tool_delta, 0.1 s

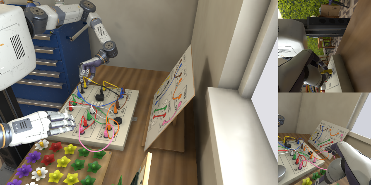R -251 473 449, 23 83 52, 83 -44 34, 96, tips 15 -12 123, 21 106 124, 4 106 125, -13 107 122, -28 104 102. L -263 604 891, -8 63 -77, 99 14 1, 0, tips 14 -36 123, 16 -56 125, 7 -45 62, -10 -43 56, -22 -42 51. Base. Camera 661, 1 60 80, 100 -2 0

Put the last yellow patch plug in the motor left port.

R499500500500500500500t500500500i500500500r500500500 L502500501500500500500t504486495i503515494m500500500r500500500l501501501 B500500500
